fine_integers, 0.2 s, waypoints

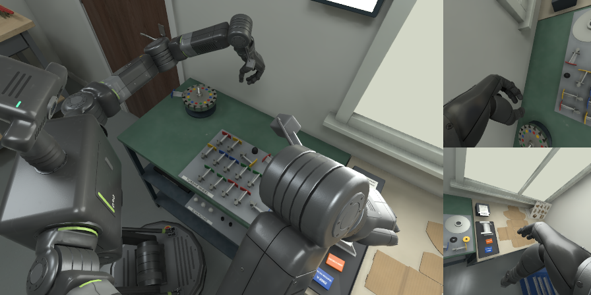R 502 -287 541, 0 0 -100, 100 0 0, 96, tips 15 -12 123, 21 106 124, 4 106 125, -13 107 122, -28 104 102. L 548 346 326, -30 23 -93, -95 -7 29, 15, tips 15 -32 124, 24 -61 125, 6 -61 125, -10 -40 66, -21 -39 60. Base. Camera 299 -385 943, 12 58 -80, 98 -22 -1
50175,-28665,54094,22210,22217,9,9600,1493,-1202,12307,2112,10564,12424,394,10632,12533,-1255,10667,12163,-2815,10435,10223,54790,34561,32645,21869,-21132,-5872,1456,1477,-3165,12416,2361,-6105,12486,598,-6136,12527,-987,-4007,6610,-2103,-3940,5957,0,0,0

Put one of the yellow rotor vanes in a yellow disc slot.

50135,-28642,54120,22232,22222,-6,9600,1492,-1200,12307,2112,10562,12425,393,10631,12533,-1256,10666,12164,-2816,10434,10224,50240,32659,26324,19350,-23963,-5731,1382,1500,-3228,12420,2360,-6078,12487,596,-6140,12524,-991,-4013,6563,-2127,-3972,5829,-4,5,-2
